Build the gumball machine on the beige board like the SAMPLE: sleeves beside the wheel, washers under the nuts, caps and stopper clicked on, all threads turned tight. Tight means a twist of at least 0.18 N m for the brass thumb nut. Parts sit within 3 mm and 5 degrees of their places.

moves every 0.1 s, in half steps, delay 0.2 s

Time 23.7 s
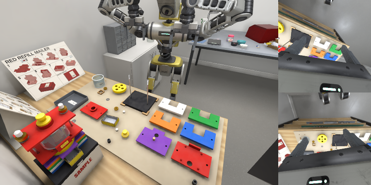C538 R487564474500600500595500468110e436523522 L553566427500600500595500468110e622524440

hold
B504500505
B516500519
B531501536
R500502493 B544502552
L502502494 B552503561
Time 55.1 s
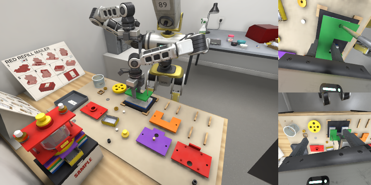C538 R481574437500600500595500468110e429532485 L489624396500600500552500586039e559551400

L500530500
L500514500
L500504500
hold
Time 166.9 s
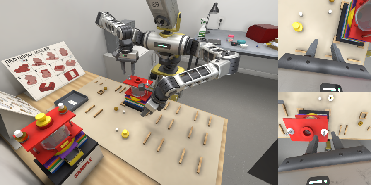C538 R479590409500600500404500528042e442535471 L498621363460588524552500586042e587564378

R418576551500512500500 L398532561
R412596555500514500500e440542565 L397532563e408512524
R416596553500514500500e448544564 L402530559e409512530
R418596554500512500500e454548563 L407528556
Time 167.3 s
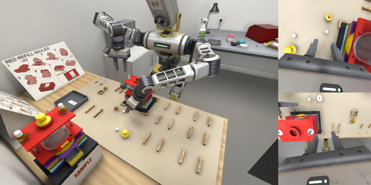C538 R466594417500600499406500535042e435536480 L477627376461589524552499586042e570567380

R416598553502512501500 L424524546
R416596553502512501500 L446516532
R420592551500512500500 L470508517
R423590550500512500500
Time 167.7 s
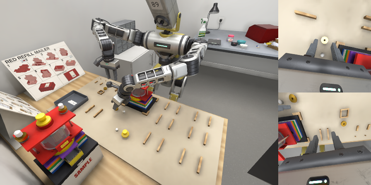C538 R448614429500600500410500543042e425547494 L459633387461589524552499586042e552570387

R434576543500510500500 L497500500
R453554530500508500500
R473530517e495526521
R488512506e497518508
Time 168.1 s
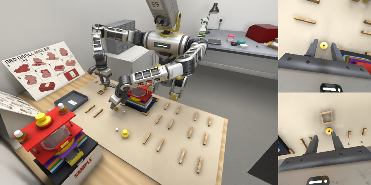C538 R433632438501600500414501550042e420558506 L456634389460589524551500586042e548572389

hold
hold
hold
hold
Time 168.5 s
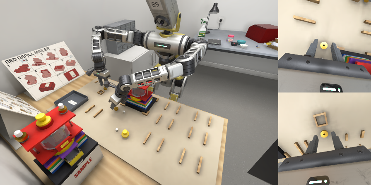C538 R430635440500600500414500551042e419561509 L456634389460588524552500586042e548572389

L502514501
L503526500
L503530500
L500526500
L500516500
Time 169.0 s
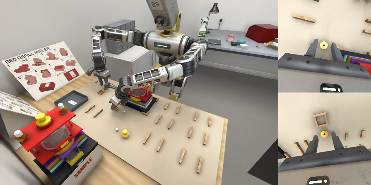C538 R430635440500600500414500551042e419561509 L457636389460589524552500586042e548573389

hold
hold
L500500500500500500474
hold
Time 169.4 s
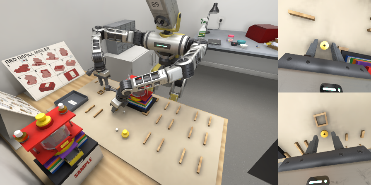C538 R430635440500600500414500551042e419561509 L457640388460588524552500586042e548575389

hold
hold
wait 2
L500476500
L500446500
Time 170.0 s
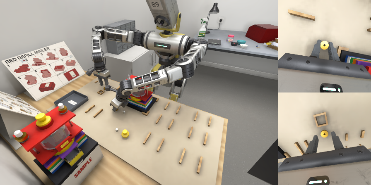C538 R430635440500600500414500551042e419561509 L457640388460588524552500586024e548575389

L500410500
L502386501
L510372503500492500500
L526374505500484500500e541416495
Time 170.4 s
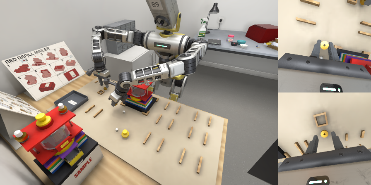C538 R430635440500600500414500551042e419561509 L457626388460588524551500586024e549570388

L554384508500468500500
L579400511500452500500
L601420515502440501500
L613436516503432500500
